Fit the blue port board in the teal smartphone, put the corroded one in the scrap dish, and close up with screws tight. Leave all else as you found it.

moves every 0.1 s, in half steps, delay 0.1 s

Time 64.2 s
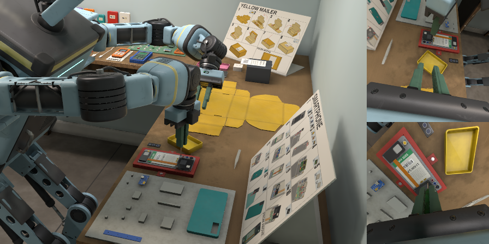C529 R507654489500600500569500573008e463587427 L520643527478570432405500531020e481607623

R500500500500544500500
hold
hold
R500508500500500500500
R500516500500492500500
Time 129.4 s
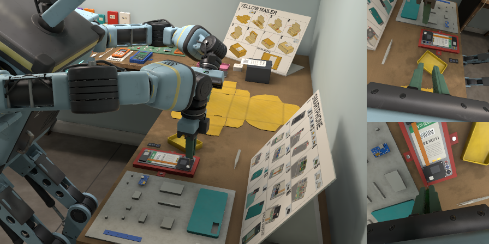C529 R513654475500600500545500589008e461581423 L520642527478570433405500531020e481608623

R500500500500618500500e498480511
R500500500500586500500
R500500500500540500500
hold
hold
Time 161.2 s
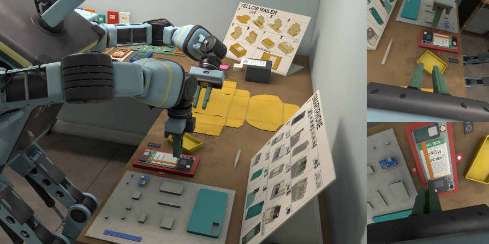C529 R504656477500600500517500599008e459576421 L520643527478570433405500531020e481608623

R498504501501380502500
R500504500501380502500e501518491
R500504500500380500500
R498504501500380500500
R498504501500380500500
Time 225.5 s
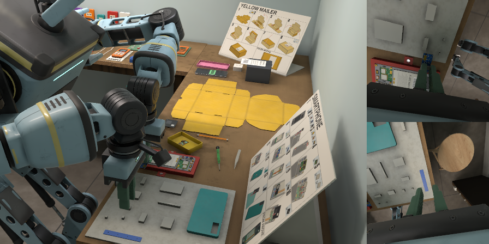C529 R477639404500600500476500403022e409593372 L480660477500600500403500525007e492582548

L495506589
L495518559
L498528530
L500528511e503508501
L499520503
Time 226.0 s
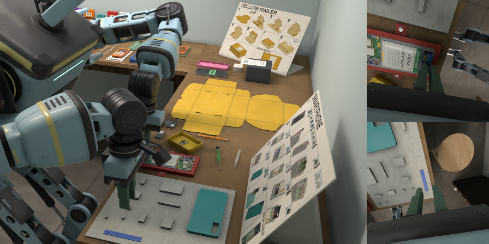C529 R477639404500600500476500403022e409593372 L479664494500600500403500525007e495581565

hold
hold
hold
hold
L500502500505500507500
L500504500508502512500
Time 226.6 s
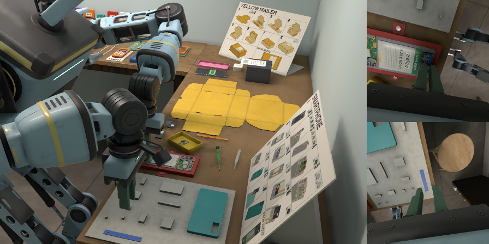C529 R477639404500600500476500403022e409592372 L479666494499600500403499525007e495581564

L502504499507502508500
L500504500503500503500
L498504501
L500504500
hold
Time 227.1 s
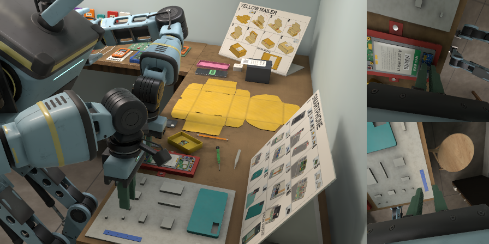C529 R477639404500600500476500403022e409592372 L479667494494600505404493525007e496583563

hold
L501500497
hold
L501500497
hold
L502502499497500497500
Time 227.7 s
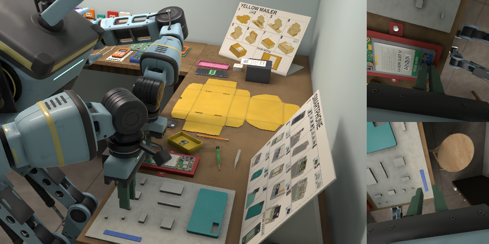C529 R477639404500600500476500403022e409592372 L479667494494600505404493525007e496584563

L500502500494500494500
L500502500493500492500
L500504500495500491500
L500504500
L500506500
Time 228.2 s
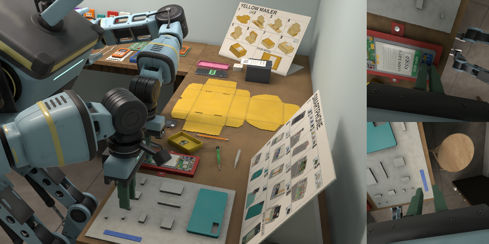C529 R477639404500600500476500403022e409592372 L479668494500600500403500526007e495583564

hold
hold
L500502500500500500509
L500498500
L500482500
L506466504500504500500
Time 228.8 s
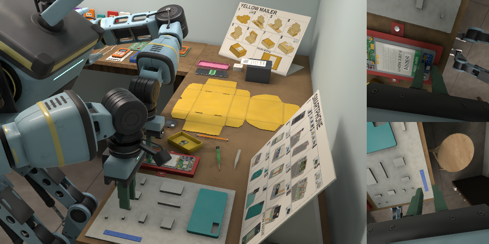C529 R477639404500600500476500403022e409592372 L479667494500600500403500526016e495583564

L533466520500526500500
R500500500 L561474540497550499510
L581486554497566499500e506524576
L592496561499576498500e504536573
L594500562501578497500e500528566
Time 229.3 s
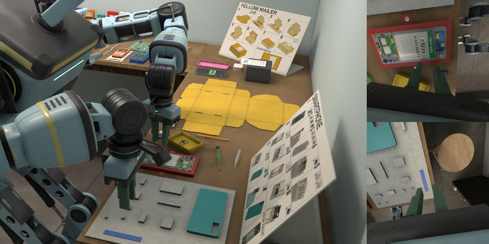C529 R477639404500600500476500403022e409593372 L493661503500600499421500561026e496582576

L593498558501576497500e496514554
L591498559501576497500
L591498559499576498500
L591500559499576498500
L591500559501576497500
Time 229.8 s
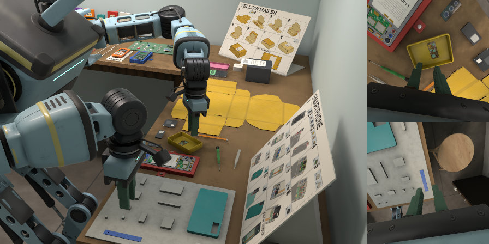C529 R477639404500600500476500403022e409593372 L518660520500600499481500598026e495588591

L585504555501572497500
L558518537501548497500
L527528516499522498500
L508520504499508498500
hold
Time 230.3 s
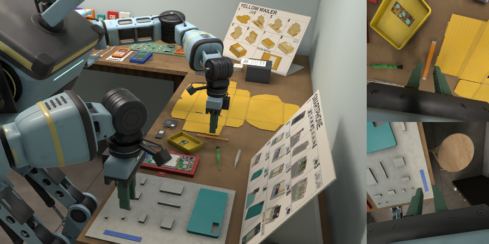C529 R477639404500600500476500403022e409593372 L534664530500600499525501597026e495594595

hold
hold
hold
L500510500500500500493
L500520500e502504495
L501526502503500501497e502502493
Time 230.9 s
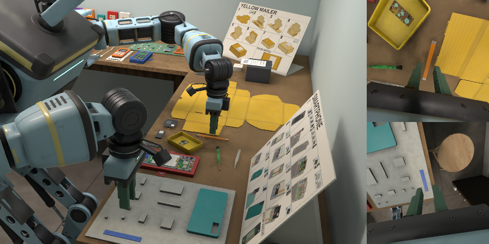C529 R477639404500600500476500403022e409593372 L534665530500600499525500597020e495594596

L501526502
L498520501500500500500
L498512501
L502504499
hold
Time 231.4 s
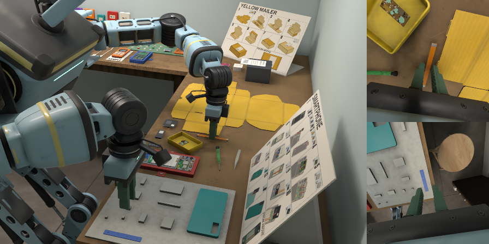C529 R477639404500600500476500403022e409593372 L533671530500600500525500597017e495596595

L500502500500500500494
hold
L500502500500500500497
hold
L500500500500500500497
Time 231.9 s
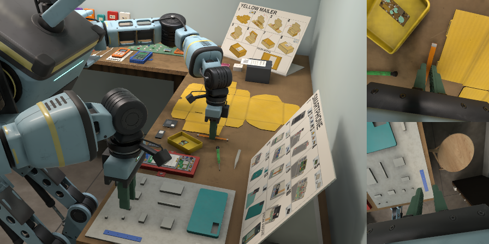C529 R477639404500600500476500403022e409593372 L534671530500600500525500597010e495596594

hold
hold
L500500500500500500497
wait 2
L500488500
L499474498
L495458493
L484452484
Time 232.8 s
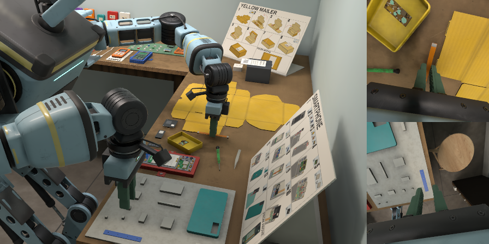C529 R477639404500600500476500403022e409593372 L533667530500600500525500597009e495595595

L463462460
L441480436
L426494418
L420500412e510486439
L417504409
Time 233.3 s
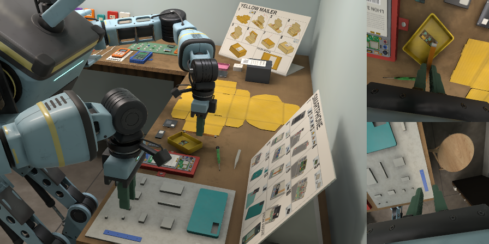C529 R477639404500600500476500403022e409593372 L519661514500600500525499597009e496591589

L415504409501500502500
L415504409
L420504412
L434512428
L454520448
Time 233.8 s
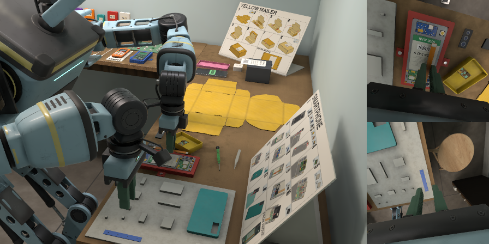C529 R477639404500600500476500403022e409593372 L497662490500600501525499597009e497590567

L476522475
L493522492e499506492
L500514500
hold
hold
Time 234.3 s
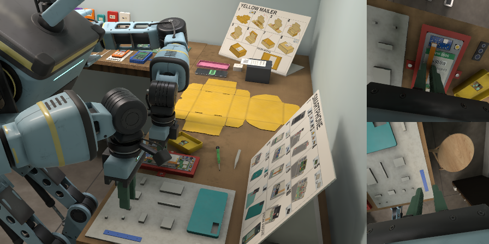C529 R477639404500600500476500403022e409593372 L492667485500600501525499597009e496592560

hold
L500502500
L501506502
L501508502
L502506499
hold
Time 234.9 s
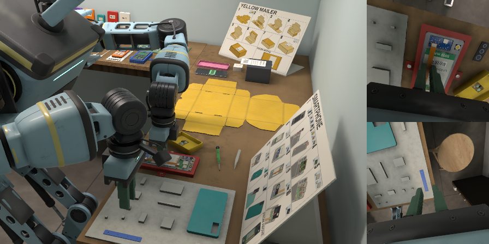C529 R477639404500600500476500403022e409593372 L493668485500600500525500597009e497592560

L500504500
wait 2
L500502500500500500505
L500500500
L500496500
L500492500
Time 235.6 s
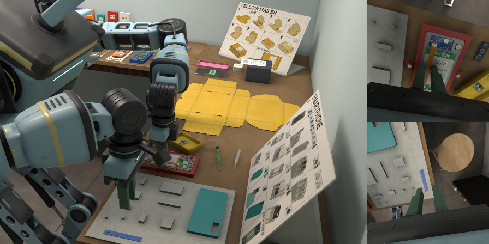C529 R477639404500600500476500403022e409593372 L493668485500600501525499597014e496592560

hold
hold
L500500500500500500495
hold
L500500500500500500496
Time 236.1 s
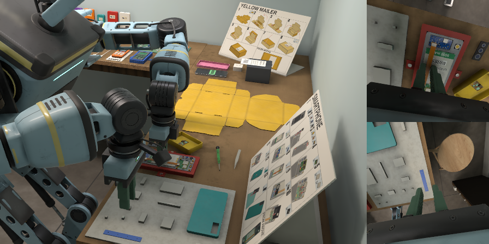C529 R477639404500600500476500403022e409593372 L493667485500600501525499597008e496592560

L500500500500500500497
hold
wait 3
L500504500
L500508500
L500512500
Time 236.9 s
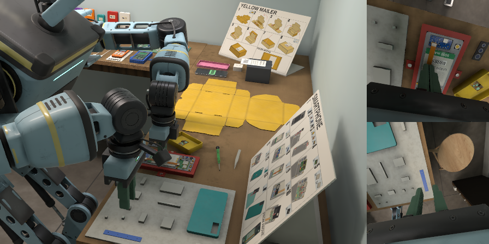C529 R477639404500600500476500403022e409593372 L493667485500600501525499597000e496592560

L500516500
L500522500
L500524500
L500526500
hold
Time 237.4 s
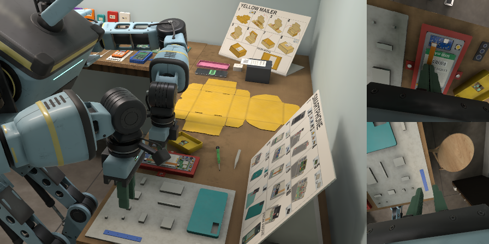C529 R477639404500600500476500403022e409593372 L493667485500600500525500597000e497593560

hold
L500520500
L500514500
L500508500
L500504500
L500502500
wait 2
L500488500
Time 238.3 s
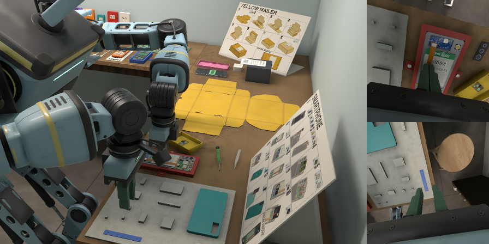C529 R477639404500600500476500403022e409593372 L493667485500600501525499597000e497593560

L499472504500496500500
L498464524500478500500
L498470547500456500540
L496482572501434502540e500472566
L495494587501418502536e498474584
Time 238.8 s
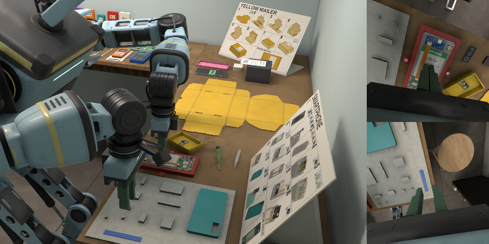C529 R477639404500600500476500403022e409593372 L492661490500600500508500600006e497588566

L493500594501412502500e494482591
L492500596501410502500
L492500596501410502500
L493500594501410502500
L494500591500414500500e472492588
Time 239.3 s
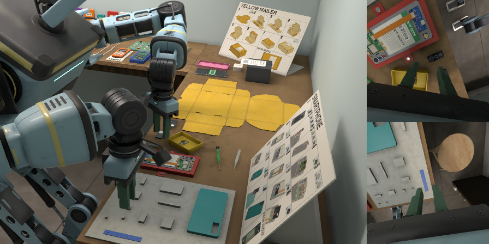C529 R477639404500600500476500403022e409593372 L491660516500600500433500574042e494584590

L493506583503422501500e472498578
L495518553501448502500e483508546
L499530522500476500500
L500522506
hold
